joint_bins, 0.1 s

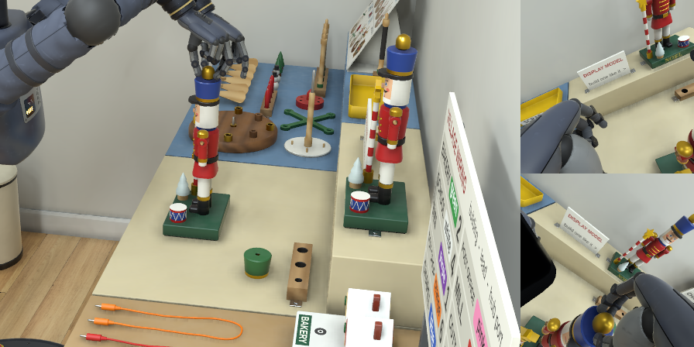R joints 128 13 -97 96 90 -87 87, 504 27 361, 0 0 -100, 100 -9 0, 24, tips 12 24 124, 24 62 126, 7 63 125, -9 41 57, -22 40 51. L joints 132 54 -114 115 89 -62 70, 526 175 312, 1 -24 -97, -100 -4 0, 47, tips 15 -4 124, 15 -89 125, 6 -43 74, -10 -40 66, -22 -39 60. Torso joints 648. Base. Camera 668 -1728 953, -2 90 -42, 100 5 5

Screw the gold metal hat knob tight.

124 133 132 131 127 135 111 85 128 126 128 128 132 128 128 131 128 129 127 129 128 128 128 128 128 128 128 128 128 128 125 128 128 128 128 128 128 128 128 128 128 128 128 128 128 128 128 128 128 128
